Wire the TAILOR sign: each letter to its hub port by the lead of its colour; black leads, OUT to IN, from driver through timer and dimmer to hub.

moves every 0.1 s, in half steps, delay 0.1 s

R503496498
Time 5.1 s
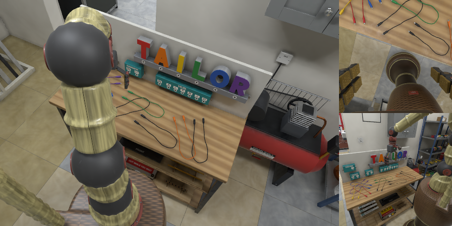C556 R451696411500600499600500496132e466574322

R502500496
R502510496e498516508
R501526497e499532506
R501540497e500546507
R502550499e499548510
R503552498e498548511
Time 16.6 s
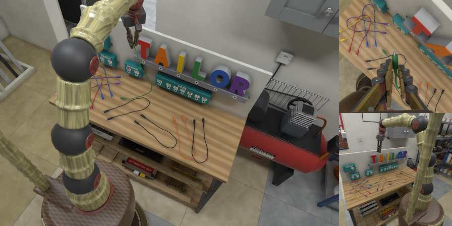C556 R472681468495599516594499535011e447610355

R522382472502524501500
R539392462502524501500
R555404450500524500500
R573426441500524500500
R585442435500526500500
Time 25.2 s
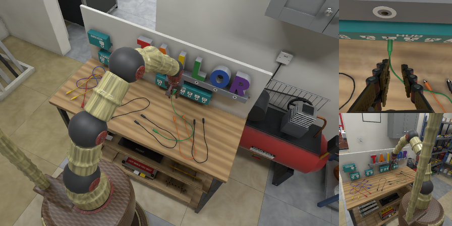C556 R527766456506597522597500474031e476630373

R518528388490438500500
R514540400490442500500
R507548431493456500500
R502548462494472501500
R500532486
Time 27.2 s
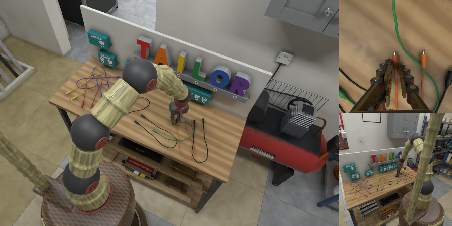C556 R530787432497599512598500522012e486638373

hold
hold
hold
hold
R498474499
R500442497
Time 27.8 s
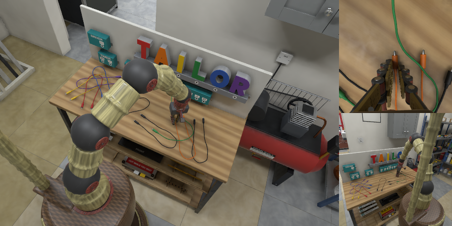C556 R530787432497599512598500522011e486637372

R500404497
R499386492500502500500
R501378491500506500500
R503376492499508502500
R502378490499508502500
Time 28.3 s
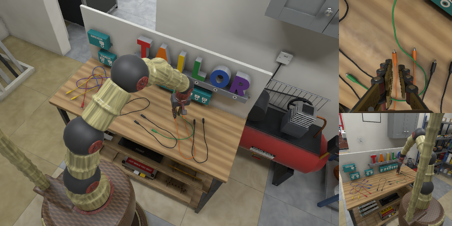C556 R530762431498599513598499519010e476624361

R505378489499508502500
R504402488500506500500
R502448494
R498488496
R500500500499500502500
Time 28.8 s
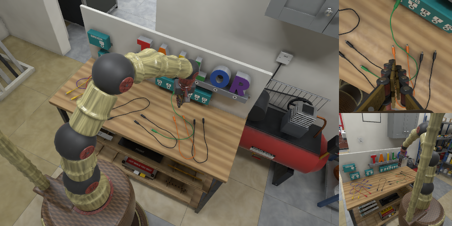C556 R531741429499599514599499515000e470617354

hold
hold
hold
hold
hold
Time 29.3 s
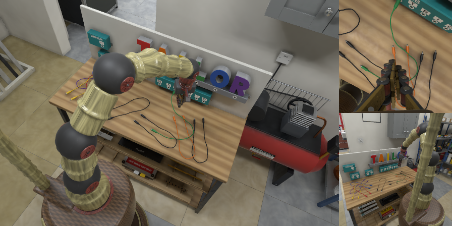C556 R532741429498599513599500515000e470618354

hold
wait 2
R497524500500500500522
R498554503500498500500
R495590507500494500500
R496606509500490500540
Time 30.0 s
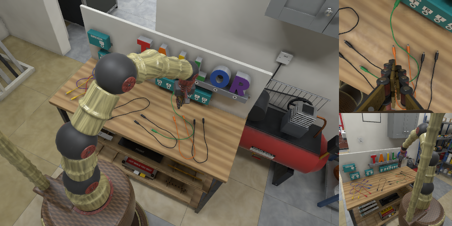C556 R531748430498599513599500516000e474621358

R493614507500488500540
R494606508501490498540
R494588505501492498534
R495566504501494498500
R497534500
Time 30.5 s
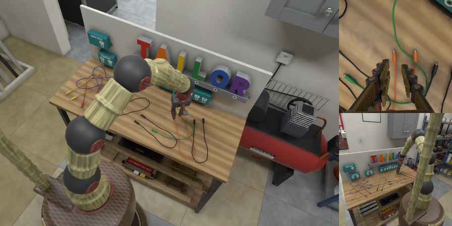C556 R530773432497599512597500523029e481631367

hold
R498496499
hold
hold
R498498499
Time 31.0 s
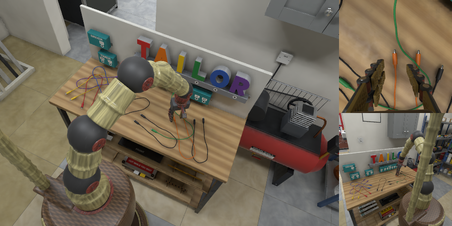C556 R530778432497599513597500525046e483633369

hold
R497496498
R497496498
hold
hold
hold
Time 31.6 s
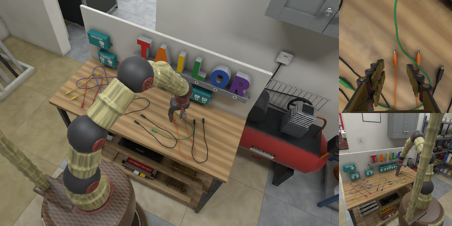C556 R530778432497599513597500525046e483633369

R498514499502502501476
R498532499
R497542498
R500534500
R498522499
R500510497
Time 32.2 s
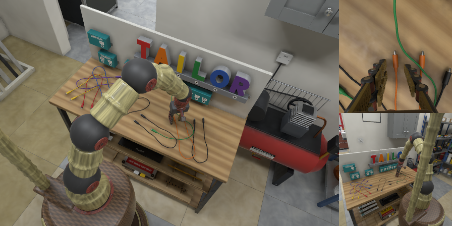C556 R530786432496599513597500524028e486637372

R501504498
R500502500500500500478
hold
hold
R500502497
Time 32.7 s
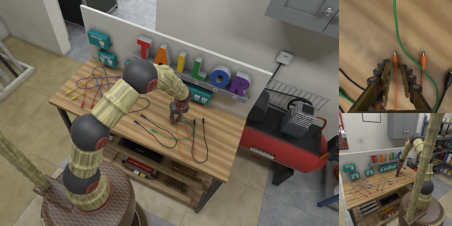C556 R530786432496599512597501524022e486638373

hold
R501502498
R501500498501500498500
hold
hold
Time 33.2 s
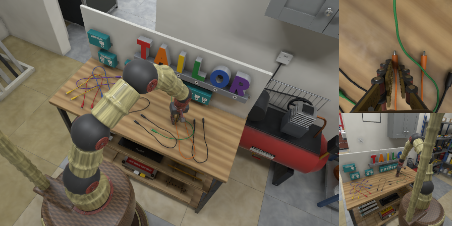C556 R530787432496599513597501524011e486638373

hold
R498500499
hold
hold
R498472499
R500442497
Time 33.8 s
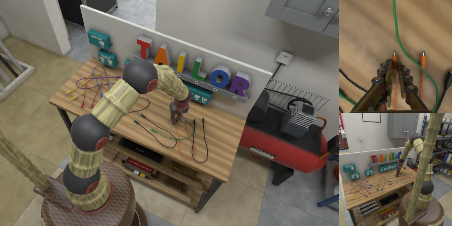C556 R530787432496599513597500524011e486638373

R501404496501502498500
R499388492500504500500
R500376493500506500500
R501378491499506502500
R504378491499508502500
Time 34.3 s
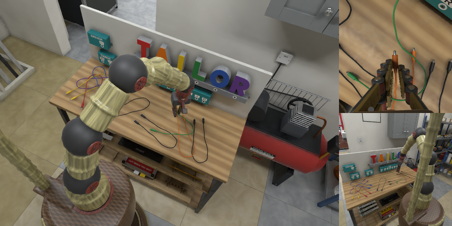C556 R530759431498599514598499520011e476624361

R506378487499508502500
R505376486500508500500
R506376485500510500500
R504376483500510500500
R506378485502508501500
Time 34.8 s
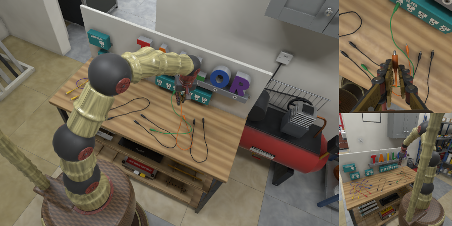C556 R532732428499599514599500513011e468616352

R506376485502508501500
R506378485499508502500
R507378483499510502500
R506378485500508500500
R506378485500508500500
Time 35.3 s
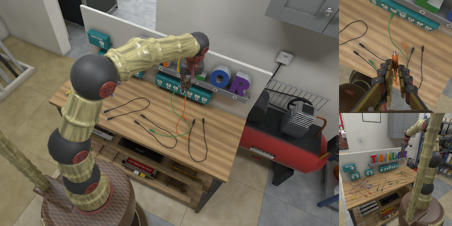C556 R534702424499599515600500505011e461610343

R504378483500508500500
R504378483500510500500
R503378485500510500500
R499378487500508500500
R489382492502508501500
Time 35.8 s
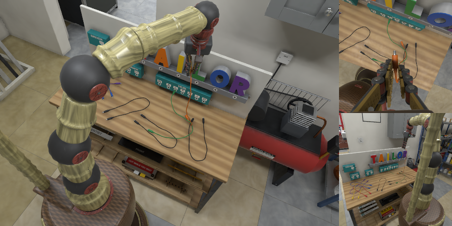C556 R535672421501599516600500498011e458607338

R469388503502508501500
R445398515500510500500
R419422528500510500500
R402446539500508500500
R392470546502508501500
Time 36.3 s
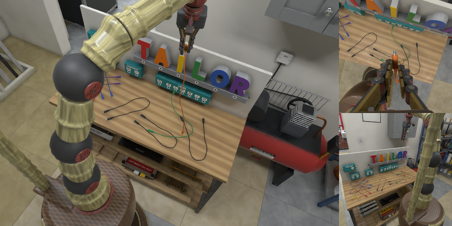C556 R523648425502599516599500490011e454605338

R391484548502508501500
R391496548503508502500
R392498549503508502500
R392500549503508502500
R392500549502508501500
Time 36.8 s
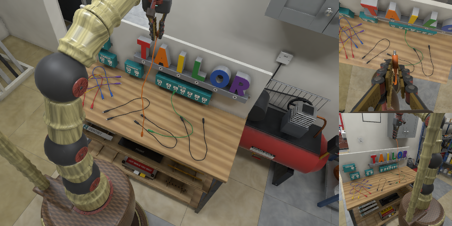C556 R493645439504599517598499482011e445604336

R392500549502508501500
R392498549502508501500
R392498549503508502500
R392498549503508502500
R393498547502508504500
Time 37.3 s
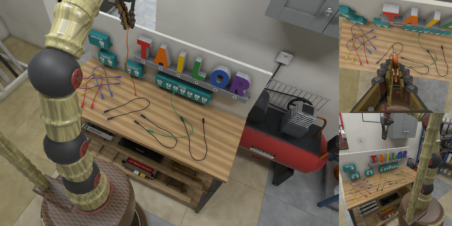C556 R465645452506598517597498474011e441604340

R395500548500508503500
R398512551502508501500
R407530549502508501500
R438562539503508502500
R479586527503508502500
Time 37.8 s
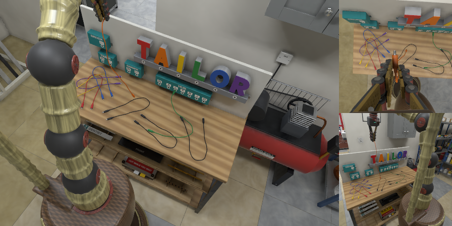C556 R442649464507598517595498468011e438606348

R524602507502508501500
R554600496502508501500
R570600488502508501500
R571596486503508500500
R569596485501506498500
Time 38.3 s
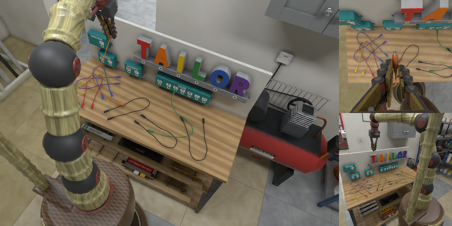C556 R452677465508598518592500461011e439607347

R569594485
R571596486
R571594486
R571594486
R570594483
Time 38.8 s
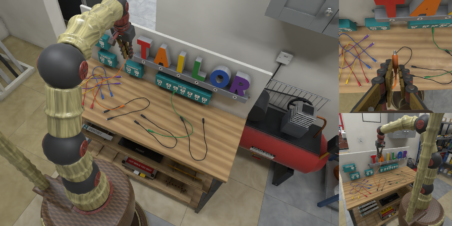C556 R467700463508598517591500459011e442608349

R572594485
R571594486
R571594486
R571596486
R569596485
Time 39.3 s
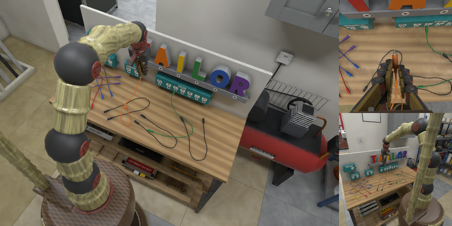C556 R487727460508598518591500459011e450614357

R569596490
R568596497
R565598504
R561598514
R556598525
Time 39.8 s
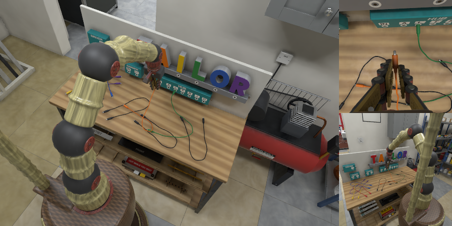C556 R503752460508598517591500459011e461623370

R551592536
R543586543
R533570543
R522552535
R512524521
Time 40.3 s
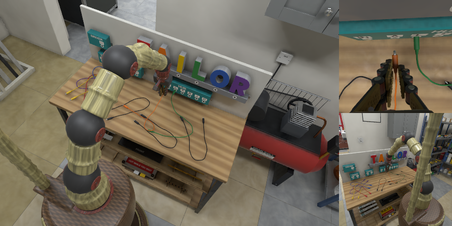C556 R512772469508598517591500459011e469635383

hold
hold
hold
hold
hold
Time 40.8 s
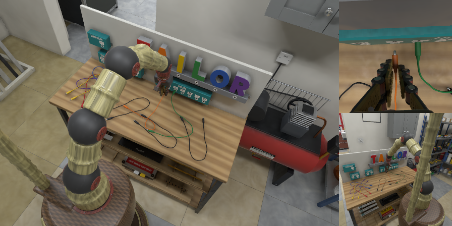C556 R513774471508598518591500459011e471638386

hold
R501496498
hold
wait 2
R505496506496500502500
R511496515495500504500
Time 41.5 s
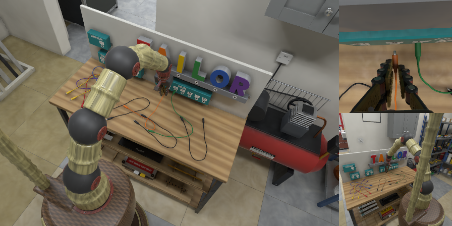C556 R513774471508598518591500459011e471638386

R512496518495500504500
R510496514
R506494509503500500500
R505492503
R504492505507500497500
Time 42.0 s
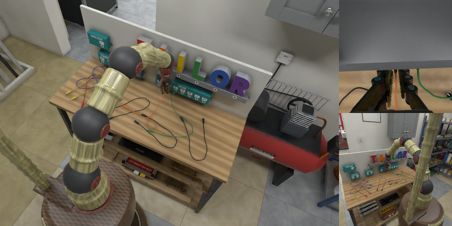C556 R515774475506599515591500460011e473641389

R507490507508502496500
R508488510
R510488514
R510490517
R510490514504500498500
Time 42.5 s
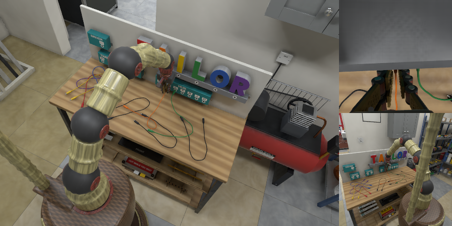C556 R516774476507598517591500459011e473642390

R508490513
R508490516507500497500
R509490519
R511490520508500496500
hold
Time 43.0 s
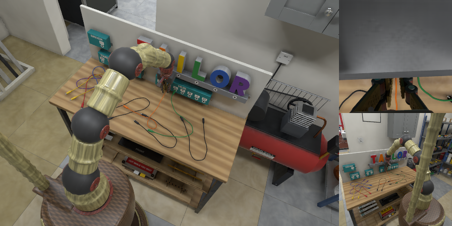C556 R516774476507598516591500459011e473643390

hold
hold
hold
R505492506511500495500
R501492498513500495511
R500492497
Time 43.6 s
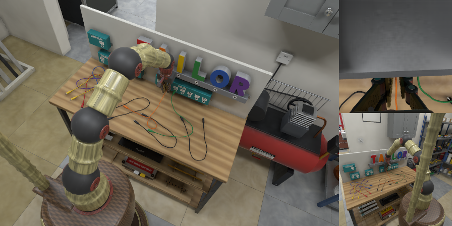C556 R516774477508598519591500459011e473642390

R500490497
hold
hold
hold
R500494493
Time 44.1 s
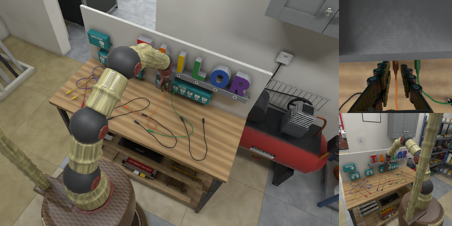C556 R516773477510597522591500459022e472640387

R503478482
R509462467500498500524
R525458440500486500500
R544472413497470500500
R559492399494452501500
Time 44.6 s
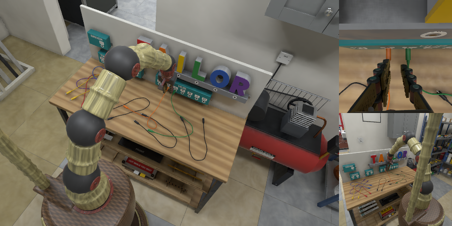C556 R519767468509597523594500465023e471635382

R565504401493440503500
R565512404493436500500
R564516406493436500500
R560526408492438497500
R553534418492442497500
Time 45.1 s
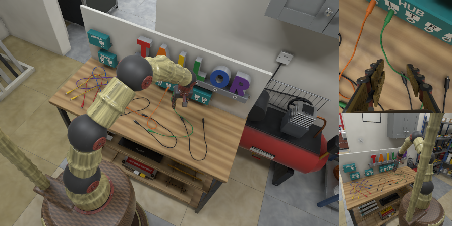C556 R535769444496598519599501516046e482633371

R536540442495458497500
R520540468497474498500
R505528486497488498500
hold
hold
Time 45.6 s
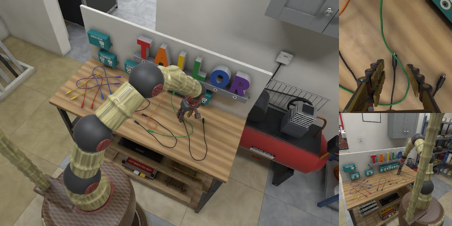C556 R542778434493599515591501542046e490639370

hold
hold
hold
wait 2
R496496499
hold
